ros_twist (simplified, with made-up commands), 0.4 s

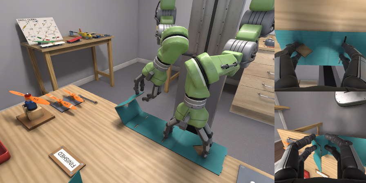R 429 -108 93, -1 -45 -89, 2 89 -45, 22, tips 18 -19 147, 18 19 147, -18 19 147, -18 -18 147. L 505 115 16, 0 0 -100, -3 -100 0, 115, tips 18 66 146, 18 -65 147, -18 -65 147, -18 66 147. Base. Camera 920 199 418, -72 -50 -48, -57 82 1

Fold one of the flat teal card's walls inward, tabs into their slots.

right_twist: {linear: {x: 0.000, y: -0.030, z: 0.037}, angular: {x: 0.57, y: -0.01, z: 0.00}}
right_gripper: {position: 0.034}
right_thumb: {thumb_x: 0.000, thumb_y: -0.015, thumb_z: 0.000}
right_index: {index_x: 0.000, index_y: 0.014, index_z: 0.000}
right_middle: {middle_x: 0.000, middle_y: 0.015, middle_z: 0.000}
right_ring: {ring_x: 0.000, ring_y: -0.026, ring_z: 0.002}
left_twist: {linear: {x: 0.000, y: 0.001, z: 0.000}, angular: {x: 0.00, y: 0.00, z: 0.00}}
left_gripper: {position: 0.114}
left_thumb: {thumb_x: 0.000, thumb_y: 0.000, thumb_z: 0.000}
left_index: {index_x: 0.000, index_y: 0.000, index_z: 0.000}
left_middle: {middle_x: 0.000, middle_y: 0.000, middle_z: 0.000}
left_ring: {ring_x: 0.000, ring_y: -0.005, ring_z: -0.002}
cmd_vel: {linear: {x: 0.000, y: 0.000}, angular: {z: 0.000}}
